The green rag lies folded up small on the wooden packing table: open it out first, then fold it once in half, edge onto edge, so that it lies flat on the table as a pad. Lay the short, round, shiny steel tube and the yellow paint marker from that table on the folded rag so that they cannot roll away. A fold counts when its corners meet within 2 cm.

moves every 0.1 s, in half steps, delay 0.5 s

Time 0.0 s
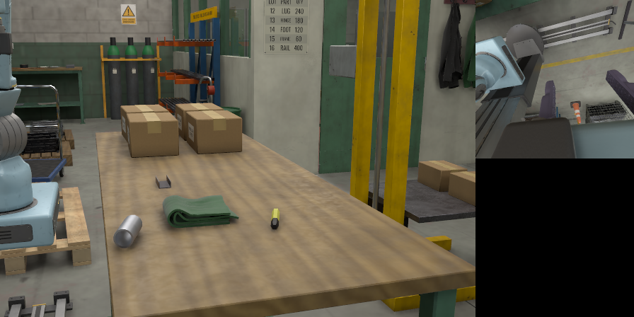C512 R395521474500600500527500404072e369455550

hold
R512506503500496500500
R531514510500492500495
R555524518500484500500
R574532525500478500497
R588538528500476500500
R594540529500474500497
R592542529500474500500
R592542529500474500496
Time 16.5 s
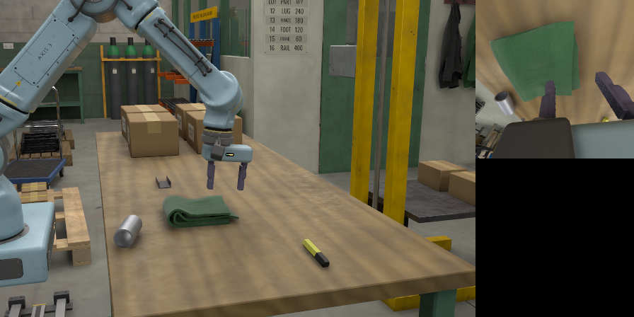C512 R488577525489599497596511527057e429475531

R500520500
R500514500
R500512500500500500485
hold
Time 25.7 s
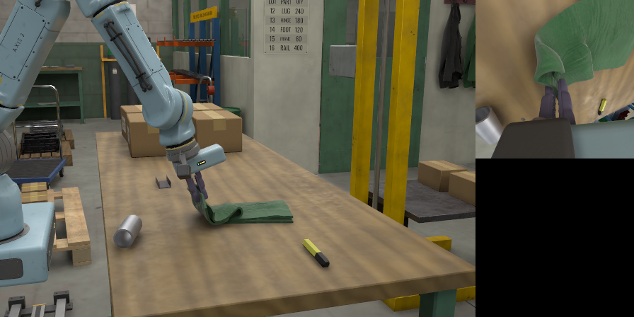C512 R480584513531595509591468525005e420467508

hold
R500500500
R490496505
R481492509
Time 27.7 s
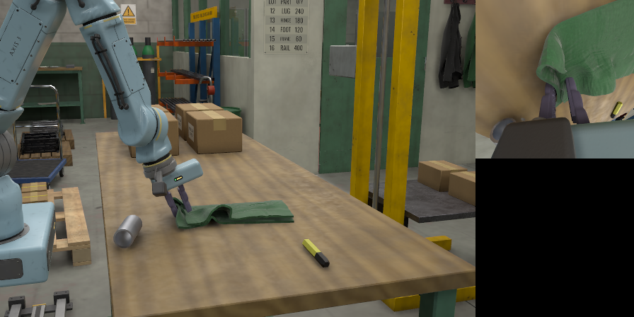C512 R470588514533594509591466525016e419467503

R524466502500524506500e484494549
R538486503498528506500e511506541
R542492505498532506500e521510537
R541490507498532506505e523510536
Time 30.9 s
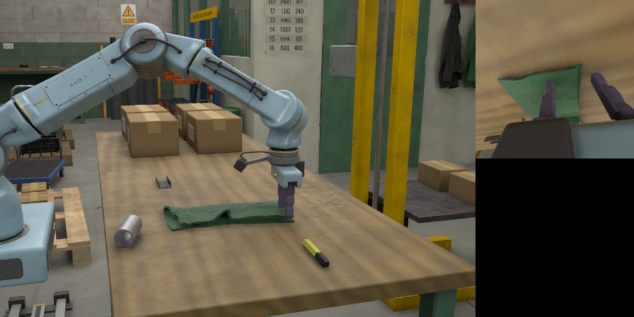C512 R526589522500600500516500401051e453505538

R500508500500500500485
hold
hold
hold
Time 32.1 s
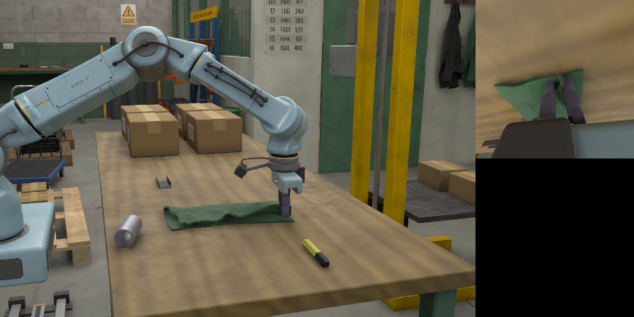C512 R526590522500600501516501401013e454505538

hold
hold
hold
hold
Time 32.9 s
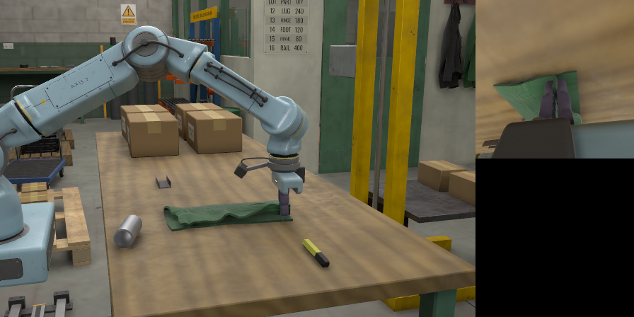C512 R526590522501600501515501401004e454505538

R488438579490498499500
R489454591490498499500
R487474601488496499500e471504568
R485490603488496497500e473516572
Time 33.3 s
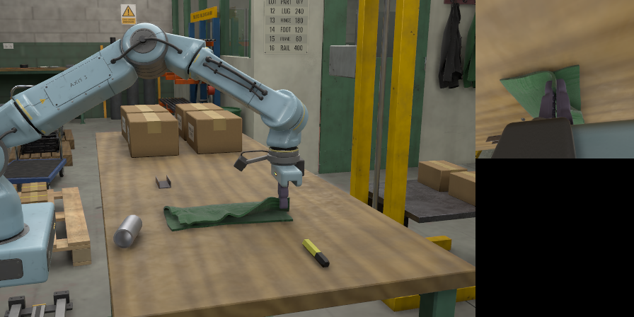C512 R526585524500600500515500401003e452503539

R486510605488498497500
R487528597488498499500
R490548589490498499500
R491564575492498499500
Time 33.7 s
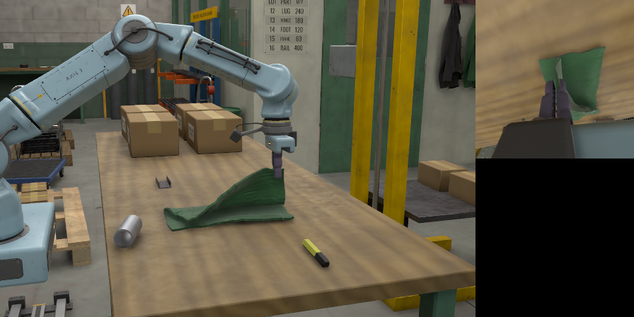C512 R523573545501600491518491402003e444499552

R493562547494498498500
R498550522
R498528506
hold
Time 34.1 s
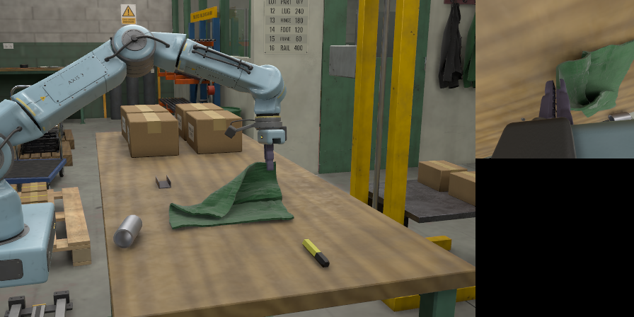C512 R520578566503598483519482403003e440506566

hold
hold
R499500508500500500510
R497498514500500500513
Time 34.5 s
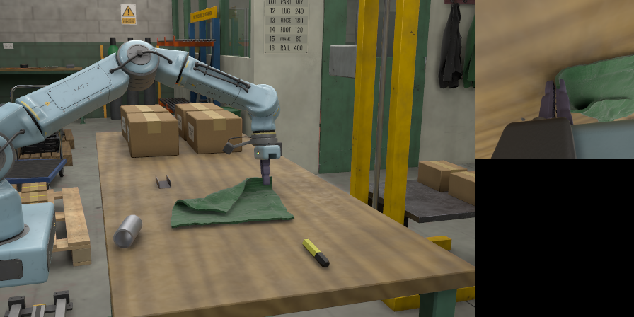C512 R519589573504598480520480404002e440513571

R497496518
R497494518500500500503
R492484533
R489468545500498500507
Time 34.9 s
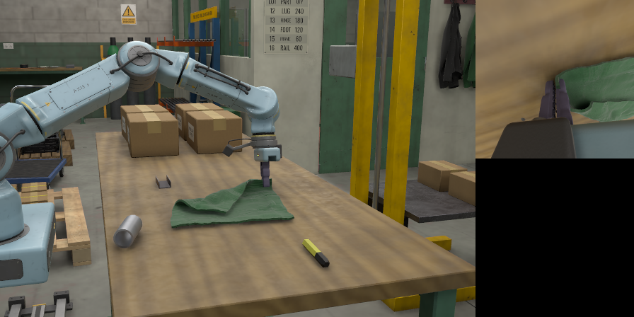C512 R519589573504598480520480404003e440513571

R483442535500492500500
R478424506502484500506
R469438462506470502500e462420479
R461466427508458503504
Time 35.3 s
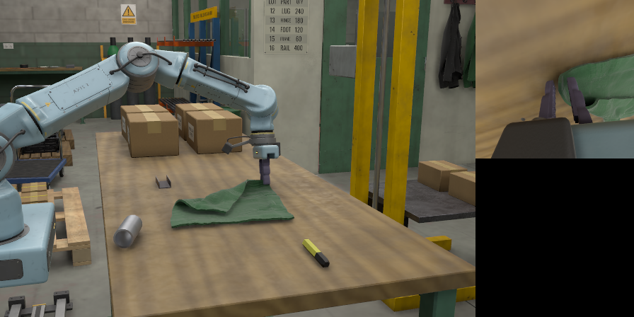C512 R518588577504598480520480404018e440514572

R453486407508450505500
R451494403506448506505
R451498403506448506500
R451500401507446508504
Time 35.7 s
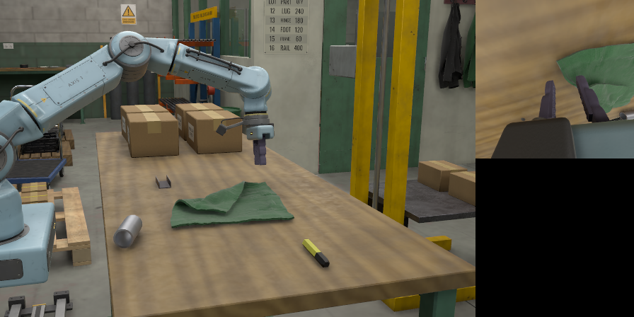C512 R514575581506598482528481406030e435507573

R450504397507446508500
R451510399507446508505
R451518403505448510500
R453528405503450510500e503482436
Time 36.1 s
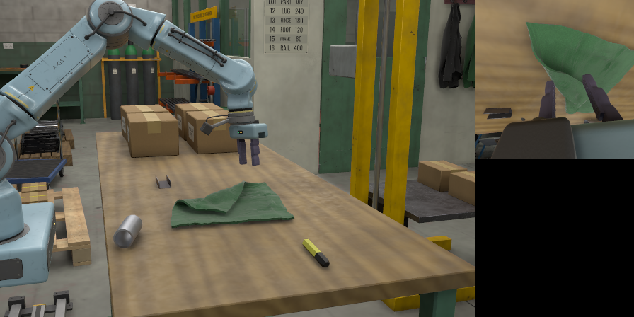C512 R504572562507599490561488422040e428488561

R462530423503458508500
R474524446502470504500
R486514469500482502500
R495506488498494502503
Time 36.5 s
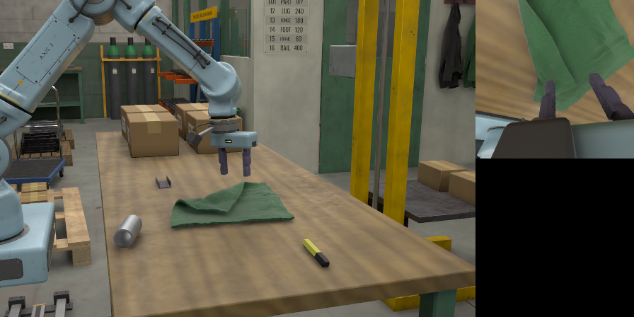C512 R492574537503600498590496457049e425474538

R500500498500500502503
R500500500500500500500
hold
R500500502
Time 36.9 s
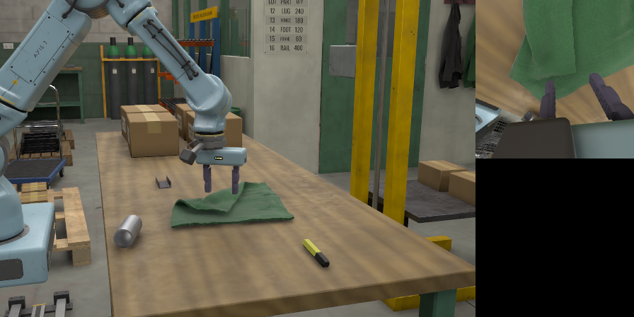C512 R486579525500600501598500478049e426473530

hold
hold
R504514506500504500500
R509530511500508500500
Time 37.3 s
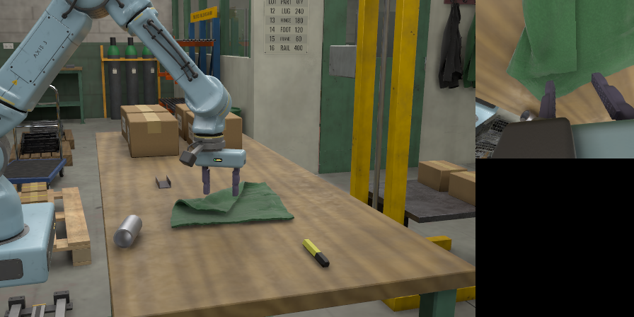C512 R486579524499600500598501480052e426473529

R509540511500508500500
R505540508500506500500
R502532502
R502522500
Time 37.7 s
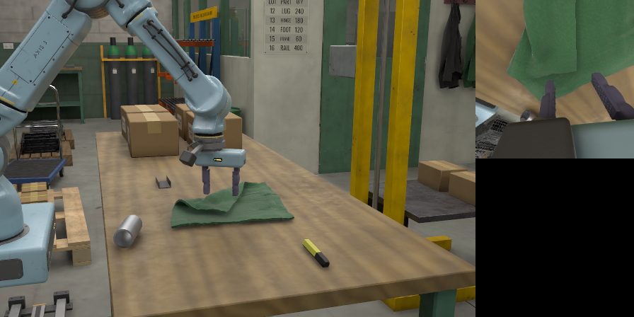C512 R486580524500600500598500479052e426473530

R500514500
R500508500500500500486
R500508500
R500508500500500500474
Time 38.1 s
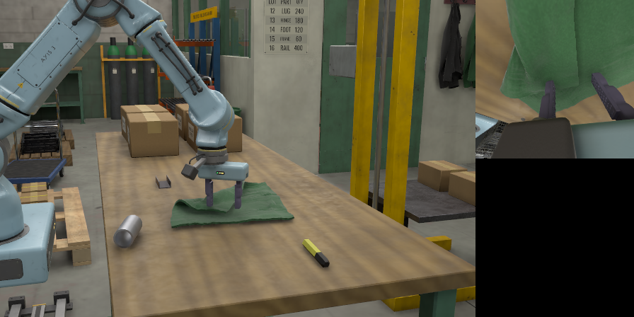C512 R488588526499600500597501474052e431477532

hold
hold
hold
R500506500500500500486
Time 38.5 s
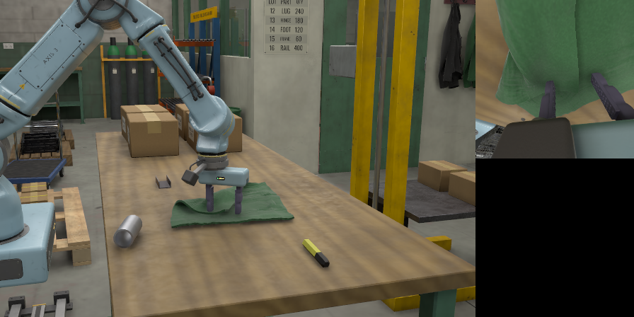C512 R488590526499600500597501474049e433479532

hold
hold
hold
R498508502500498500485
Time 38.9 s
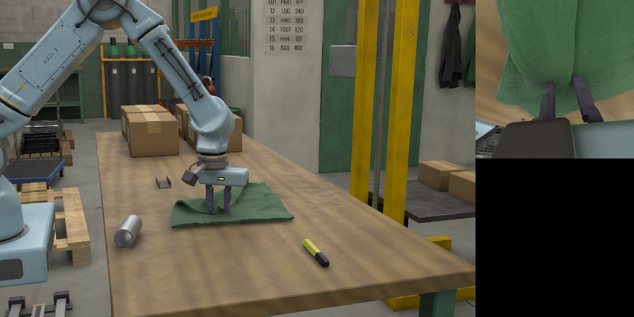C512 R488590526500600500597501474026e433479532

hold
R498508500500500502500
hold
R498508500
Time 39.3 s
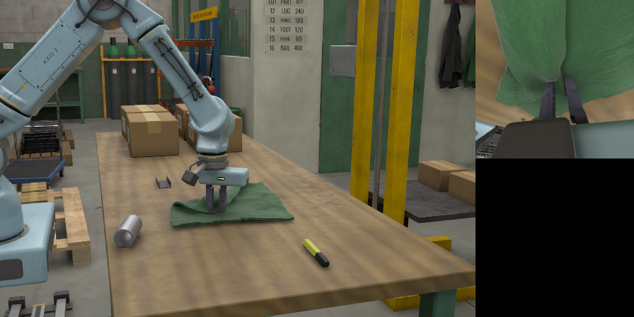C512 R488590526500600500597500474015e433479531

hold
hold
R496490504498502500500
R491468509498508500500
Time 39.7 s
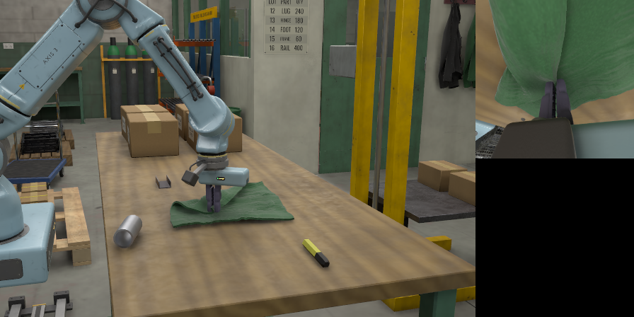C512 R488590526500600501597500474003e433478531

R478448526498522496500
R465436541498536494500
R452444556495546492500
R444458564495556490500e420470558
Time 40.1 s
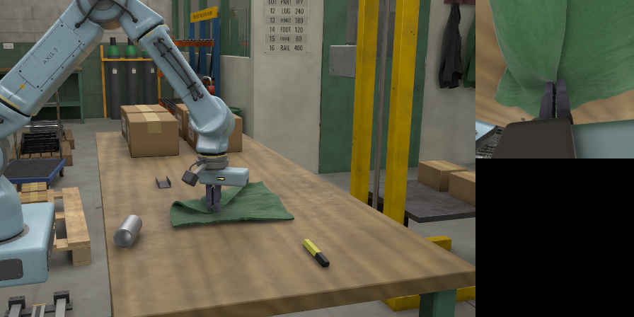C512 R488590526500600501597500474003e433478531

R443476566493558490500
R445490568491560493500
R443504568492560495500
R439518573492564495500
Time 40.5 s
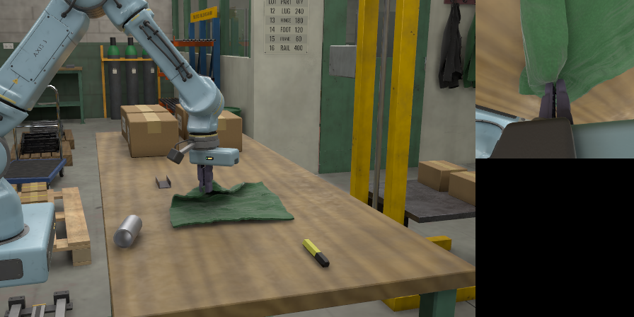C512 R482578533503600498589497456003e423472535

R443536566490560495500
R452556558490552497500
R467560540494538498500e489544575
R481550521498520498500
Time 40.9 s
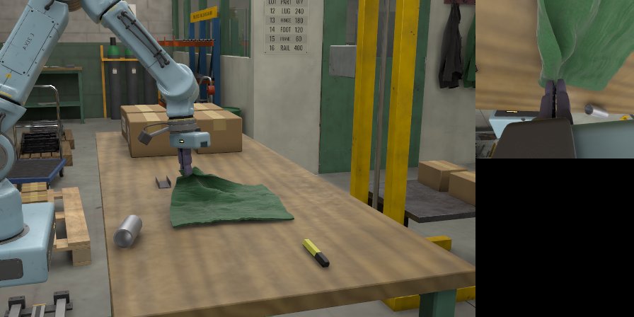C512 R468574549507599490558487419003e405468552

R492532507
R498514502500502500500
R500504500
R500500500
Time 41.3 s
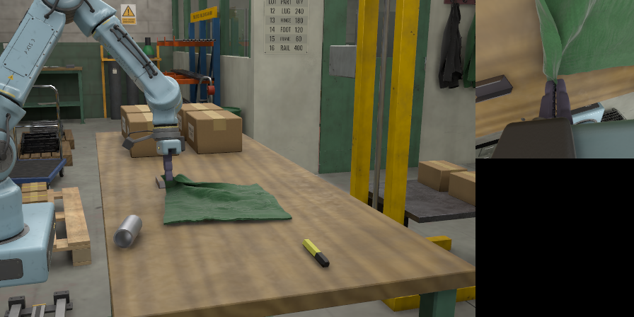C512 R458583561505598481525480405003e399473566

hold
R500500500500500500510
R498500506500500500509
R497500514500500500509
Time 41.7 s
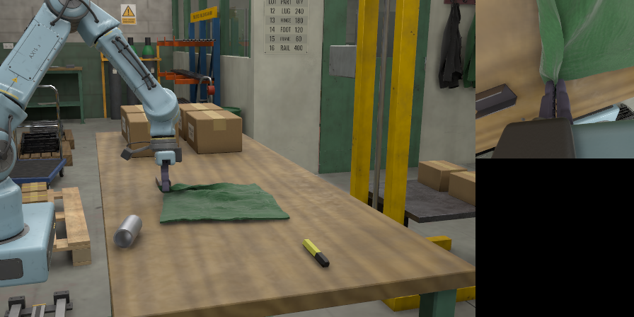C512 R457589562504598480520480404003e399478572

R497498518
R497496516500500500504
R496490522
R494484530500500500504
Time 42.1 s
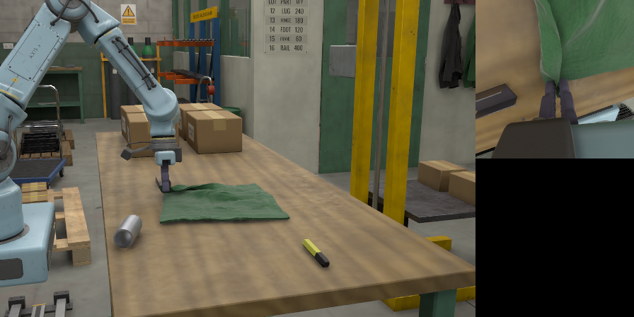C512 R457589563504598480520480404012e399479573

R493472537
R491456543
R492452535
R495460520
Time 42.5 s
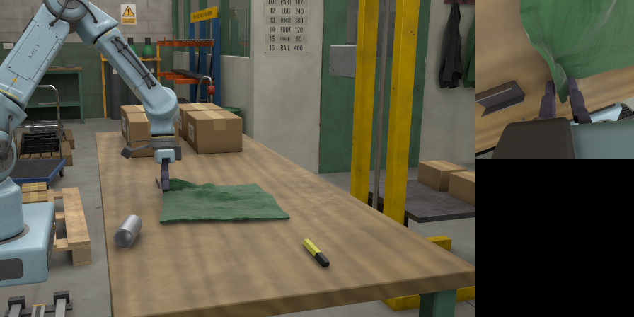C512 R456588566504598480520480404018e398479574

R501474508
R500490504500500500503
hold
hold
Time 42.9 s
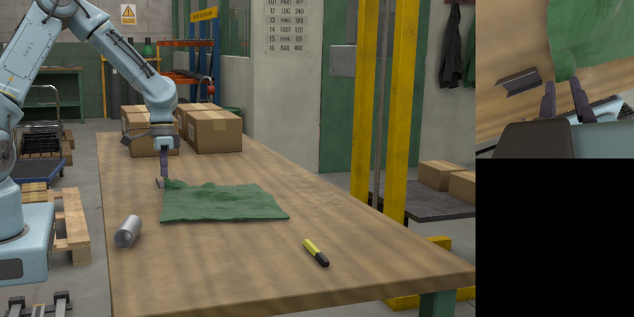C512 R454579575504598480520480404022e391476574

hold
hold
R520502499502502502503
R546502497506504502511
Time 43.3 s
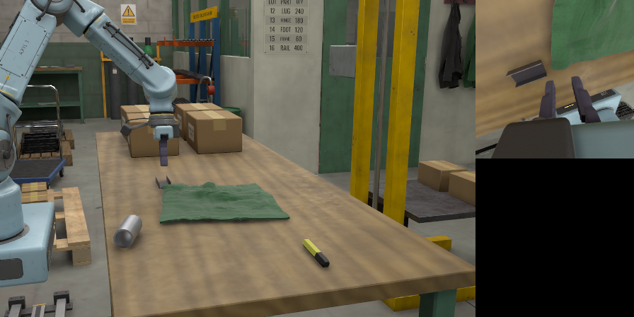C512 R454576576504598480520480404025e389475572

R574504495508506501500
R594504493510506501510e574528499
R606506492512508501500e584536496
R608506492514508501510e585538490
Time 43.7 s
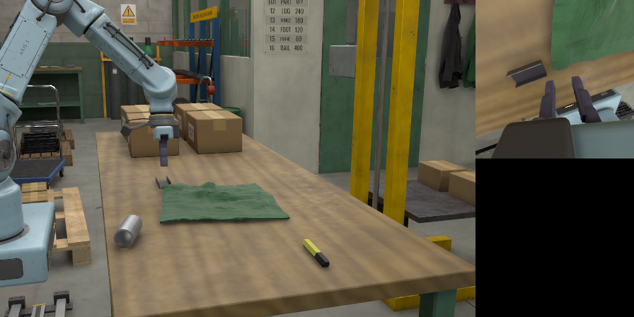C512 R454576576504598480520480404027e389475573

R606506492514508501500
R606508492514508501509
R600522493512506501500
R590538494510506501500
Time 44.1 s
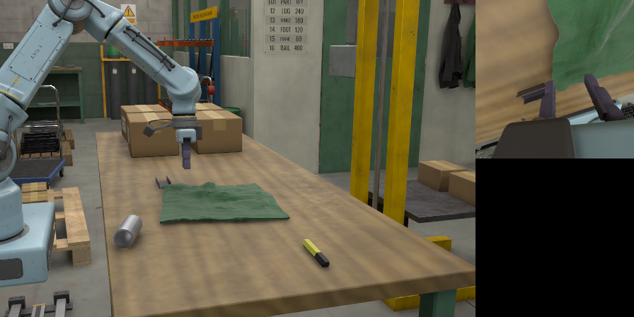C512 R471577575502599486516486402044e401479572

R558552498508504499500
R526552498
R506538502
R502524502
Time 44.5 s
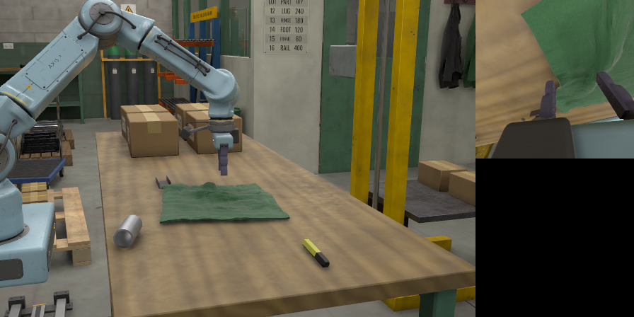C512 R494579573500600496510496401060e420488569

R500510500
R500506500
R512508501
R526506502
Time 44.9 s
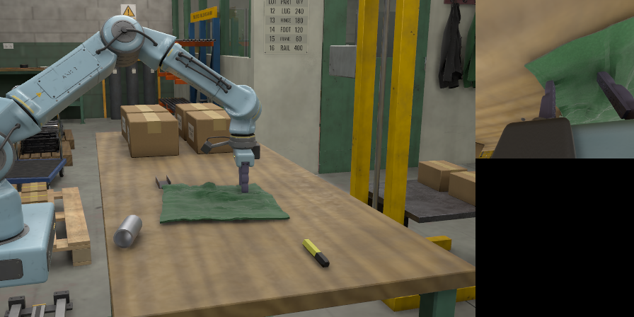C512 R505590573500600500508501400060e433499567

R536506503
R534506504
R522506502
hold
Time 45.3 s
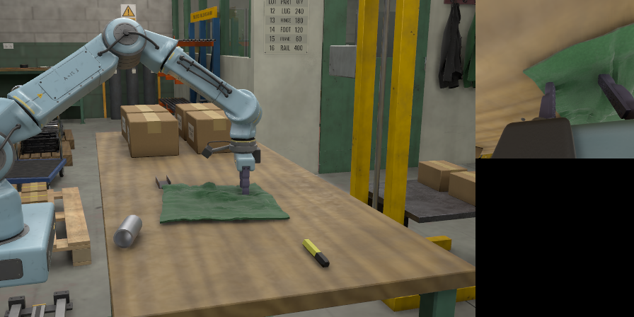C512 R506591573500600500508500400060e434500568

hold
hold
R500486500
R498464498e490484501
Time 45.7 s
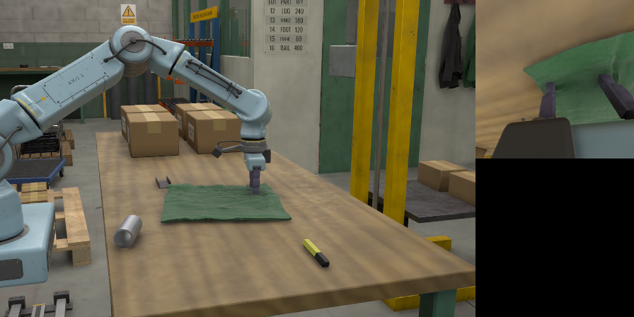C512 R512591573500600500508500400060e438504567

R489438489
R478422478
R461432455
R445452438502498502500
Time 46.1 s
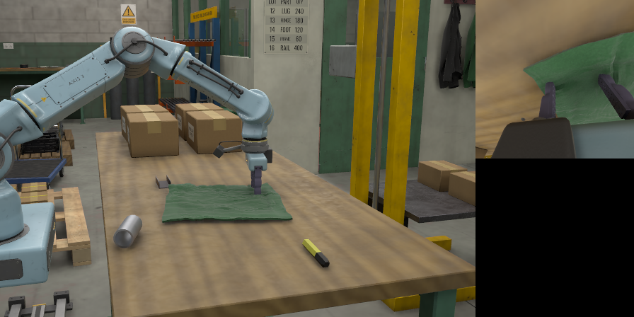C512 R512590573500600500508500400059e439505566

R435472427
R432488423500498500497
R433498427500498500500
R430500423502498502500e461452465
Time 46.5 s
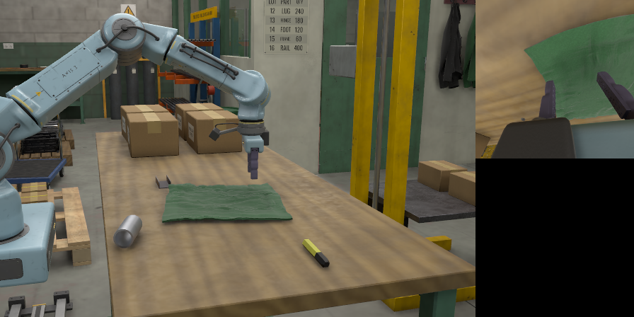C512 R508576568500600501508501400060e432493563

R432500423
R433502427500498500500
R432506425500498500500
R434514425500498502500
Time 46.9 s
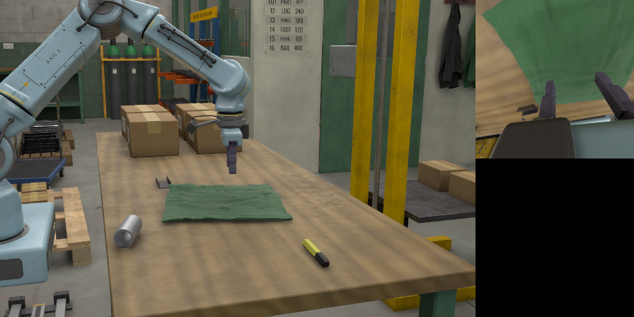C512 R493572552500600502510502400057e423479555

R437524426500498502500
R439530432502498500500
R452526447
R467520462
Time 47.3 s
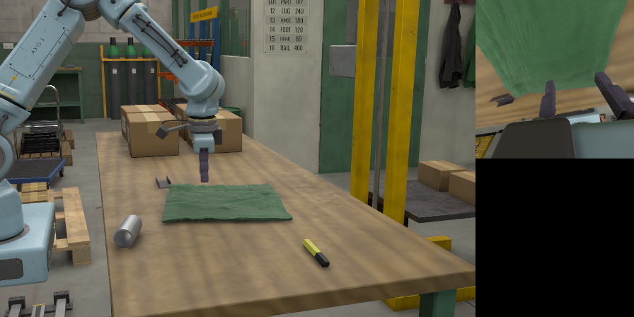C512 R480572537500600503511503401057e417473548

R483510481
hold
R500500500
hold
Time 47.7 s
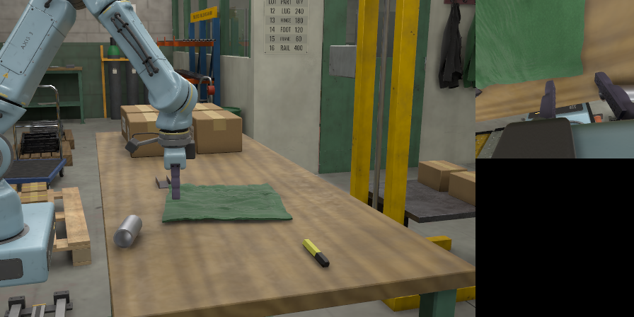C512 R466578521500600504512504401057e414467536

hold
hold
R504516506
R509534509500502500500
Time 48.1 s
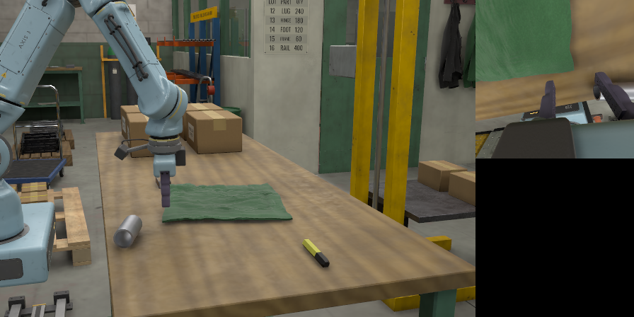C512 R464579518500600504512504401057e414466535

R509546507
R504544504500502500500e535526514
R502534502e527520512
R500520502e516512503
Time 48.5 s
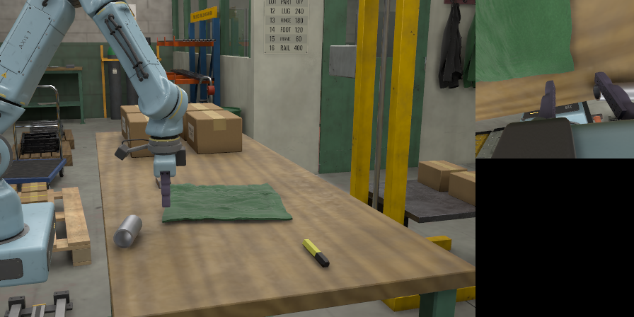C512 R464579518500600504512504401057e414466535

R500512500
R500510500500500500485
R500508500
R500508500500500500471
